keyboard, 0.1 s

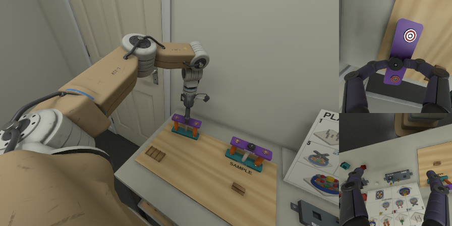R 387 240 -50, 0 100 0, -67 0 75, 126, tips 0 -74 146, 0 74 147. L 86 438 505, 0 100 0, -15 0 -99, 25, tips 0 22 130, 0 -20 131. Base. Head 48 39. Camera 549, 0 63 78, 100 0 0

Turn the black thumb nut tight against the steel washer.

L> x18 thumb 0 -10 -6 index 0 14 -11
